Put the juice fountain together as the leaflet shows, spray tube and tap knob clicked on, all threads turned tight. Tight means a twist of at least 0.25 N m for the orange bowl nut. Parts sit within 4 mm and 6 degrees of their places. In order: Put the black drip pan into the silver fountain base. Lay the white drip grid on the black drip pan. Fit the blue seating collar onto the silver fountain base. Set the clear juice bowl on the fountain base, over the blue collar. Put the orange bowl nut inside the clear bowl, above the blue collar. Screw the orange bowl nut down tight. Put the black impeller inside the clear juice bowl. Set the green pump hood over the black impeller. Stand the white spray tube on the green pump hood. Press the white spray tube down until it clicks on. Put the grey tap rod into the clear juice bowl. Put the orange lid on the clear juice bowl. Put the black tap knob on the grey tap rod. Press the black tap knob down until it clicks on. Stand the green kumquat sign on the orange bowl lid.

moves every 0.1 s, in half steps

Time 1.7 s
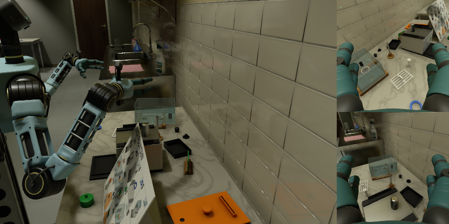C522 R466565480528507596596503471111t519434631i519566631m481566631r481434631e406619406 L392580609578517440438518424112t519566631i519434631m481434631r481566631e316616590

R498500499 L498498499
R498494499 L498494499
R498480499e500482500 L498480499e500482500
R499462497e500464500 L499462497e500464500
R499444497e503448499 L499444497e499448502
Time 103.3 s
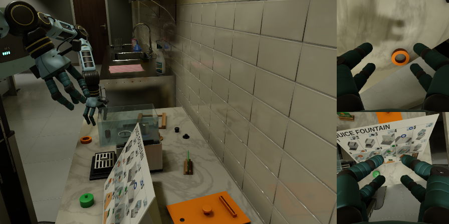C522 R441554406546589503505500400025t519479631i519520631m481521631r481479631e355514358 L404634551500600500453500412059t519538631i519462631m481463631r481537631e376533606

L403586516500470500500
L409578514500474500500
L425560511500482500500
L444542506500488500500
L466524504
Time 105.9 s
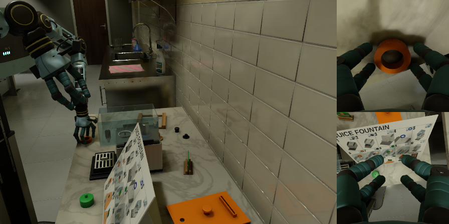C522 R441554406547588502505500400025t519479631i519520631m481521631r481479631e355514358 L387661554500600500469500405059t519538631i519462631m481463631r481537631e374547601

hold
hold
hold
Lt500495500i500505500m500505500r500495500
hold
Lt500495500i500505500m500505500r500495500
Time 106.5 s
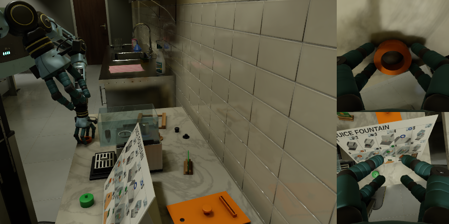C522 R441554406547588502505500400025t519479631i519520631m481521631r481479631e355514358 L387661554500600500469500405052t519534631i519466631m481466631r481534631e374547601

Lt500495500i500505500m500505500r500495500
Lt500495500i500505500m500505500r500495500
Lt500495500i500505500m500505500r500495500
Lt500495500i500505500m500500499r500501500
Lt500499500i500501500m500502500r500499500
Lt500495499i500509498m500510498r500491498
Lt500490497i500516496m500519496r500483496
Lt500487496i500521494m500522494r500479494
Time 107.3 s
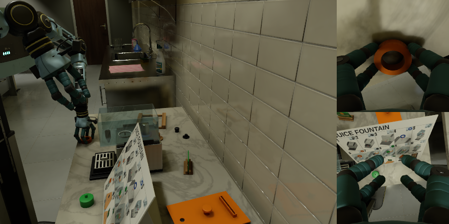C522 R441554406547588502505500400025t519479631i519520631m481521631r481479631e355514358 L387661554500600500469500405040t519528631i519472631m481470631r481530631e374547601

Li500519495r500480495
hold
Li500519495
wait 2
L500482500
L500462500
L505432497500496500500
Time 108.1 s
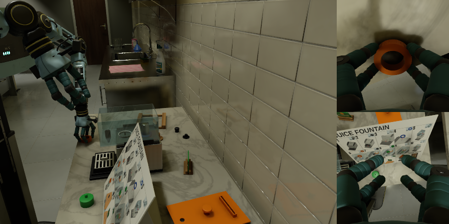C522 R441554406547588502505500400025t519479631i519520631m481521631r481479631e355514358 L387659554500600500469500405039t519527630i519472631m481470631r481529630e374546602

L510406492500492500500
L521388485500488500500
L533378480500484500500
L546378475500482500500
L553380472500480502500
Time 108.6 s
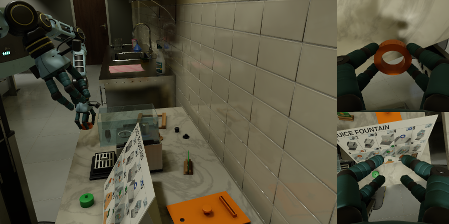C522 R441554406547588502505500400025t519479631i519520631m481521631r481479631e355514358 L393637551501600500477500403039t519527630i519472631m481470631r481529630e372534607

L562386468498480502500
L570390464500478502500
L577396460500478502500
L582402455500476500500e544504484
L588408452500476500500
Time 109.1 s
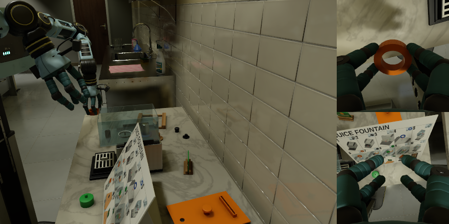C522 R441554406547588502505500400025t519479631i519520631m481521631r481479631e355514358 L407615544500600500493500400039t519527630i519472631m481470631r481529630e376530607

L593412450500476500500
L597418448500476500500
L600424445500474500500
L602432442500474500500
L603438440500474500500
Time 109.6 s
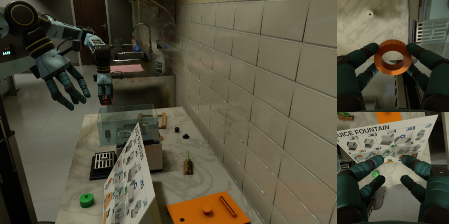C522 R441554406547588502505500400025t519479631i519520631m481521631r481479631e355514358 L428598533499600500511500401039t519527630i519472631m481470631r481529630e391535599

L605446438500476498500
L606452435500476498500
L608464433500478498500
L609474429500478498500
L608492425499478496500
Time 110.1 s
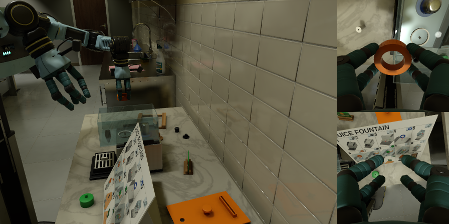C522 R441554406547588502505500400025t519479631i519520631m481521631r481479631e355514358 L449589520499600500526500404039t519527630i519472631m481470631r481529630e408539581

L604512424499480496500
L592542426501482496500
R496498501 L578568435501484496500
L555582455501486496500
L537584473
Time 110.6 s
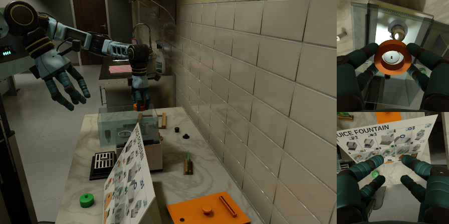C522 R441554405547588502505500400025t519479631i519520631m481521631r481479631e354514358 L470597504499600500540501408039t519527630i519472631m481470631r481529630e417541560

L518574490499494496500
L508556500
L501534504
L499518504
hold
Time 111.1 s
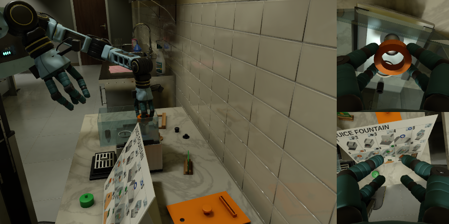C522 R441554405547588502505500400025t519479631i519520631m481521631r481479631e354514358 L473608502500600500543500410039t519527630i519472631m481470631r481529630e417544555

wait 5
L497498503
hold
hold
L497498503
hold
hold
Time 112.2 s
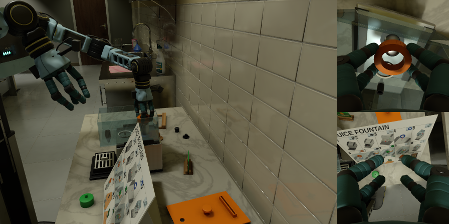C522 R441554405547588502505500400025t519479631i519520631m481521631r481479631e354514358 L473608503500600500543500410039t519527630i519472631m481470631r481529630e417544555

L499512504
L499528506
L499538504500500502500
L497540503
L497540503
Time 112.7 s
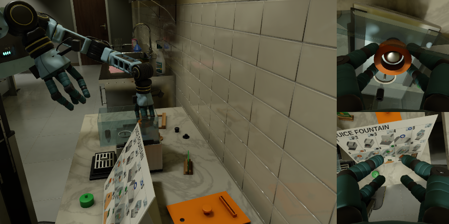C522 R441554405547588502505500400025t519479631i519520631m481521631r481479631e354514358 L473614503499600500543500410039t519527630i519472631m481470631r481529630e416546554

L497538503
L498536502
L498532500t499489498i501519494m501521494r501481495
L497522503
hold
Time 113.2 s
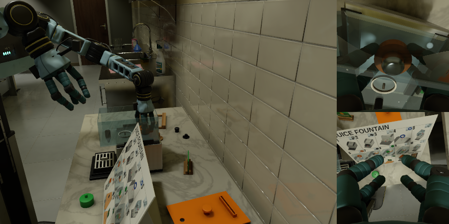C522 R441554405547588502505500400025t519479631i519520631m481521631r481479631e354514358 L473621503499600500543500410039t519528630i519472630m481471631r481529630e416548551

hold
L497502503
Li501518495m501520495r501481496
Li501518495m501520495r501481495
L497502503502504500500
L497502503502512500500
L497502503500522500500
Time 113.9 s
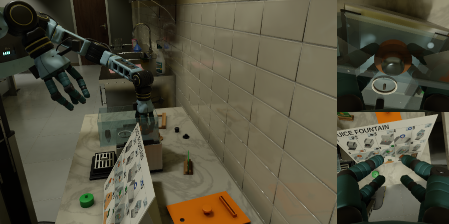C522 R441554405547588503505500400025t519479631i519520631m481521631r481479631e354514358 L473621503500600501539501408039t519528630i519473630m481471631r481529631e416548551

L497502503500532500500
L497502503500538500500
L497502503500542500500
L497502503500542500500
L497502503500540500500
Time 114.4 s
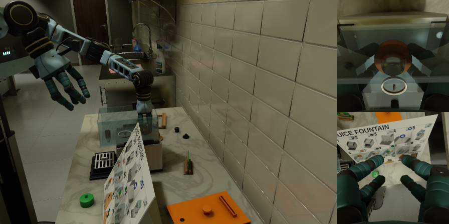C522 R441554405547588503505500400025t519479631i519520631m481521631r481479631e354514358 L473621503500600500513500401039t519528630i519473630m481471631r481529631e416547551

L497502503500536500500
L497502503500532500500
L497502503500524500500
hold
hold
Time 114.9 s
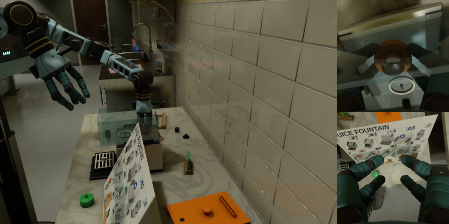C522 R441554405547588503505500400025t519479631i519520631m481521631r481479631e354514358 L473621503500600500496500400039t519528630i519473630m481471631r481529631e416547551

hold
hold
L498498502
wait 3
Lt500493499i501511498m501512498r501488498
Lt500499500i500502500m500502500r500498500
Lt500502500i500498500m500498500r500502500
Lt500504500i500496500m500497500r500504500
Lt500508500i500492500m500493500r500508500
Lt500512500i500489500m500489500r500511500
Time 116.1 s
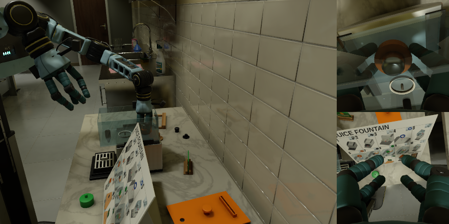C522 R441554405547588503505500400025t519479631i519520631m481521631r481479631e354514358 L473621503500600500495500400048t519532631i519468631m481467631r481534631e416547551

Lt500508500i500492500m500492500r500507500
Lm500496500
hold
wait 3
L480502500500490500500
L460504497500478500500
